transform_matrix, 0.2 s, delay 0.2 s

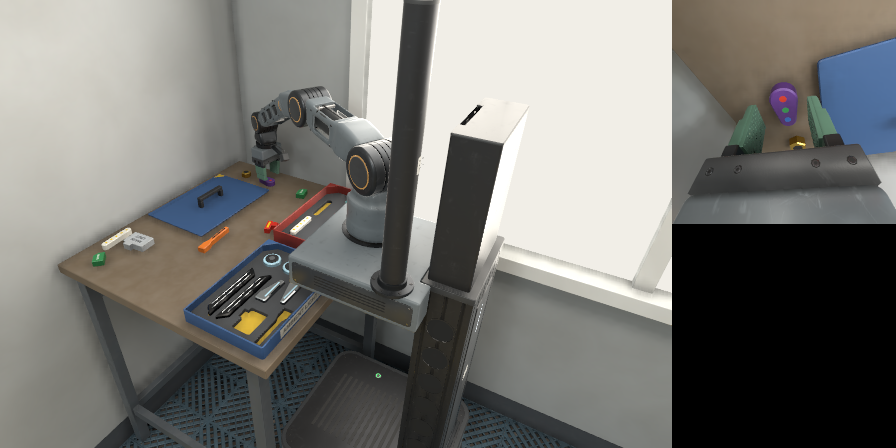R 607 -292 865, 0 0 -100, 11 99 0, 54. Base. Camera -313 856 1606, 41 -73 -55, -87 -50 1
matrix: -0.994 0.110 0.003 0.607 0.110 0.994 0.002 -0.292 -0.003 0.002 -1.000 0.865; gripper: 0.054
base: 0.000 0.000 0.000

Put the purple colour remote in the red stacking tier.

matrix: -0.994 0.105 0.004 0.606 0.105 0.994 0.003 -0.292 -0.004 0.004 -1.000 0.843; gripper: 0.014
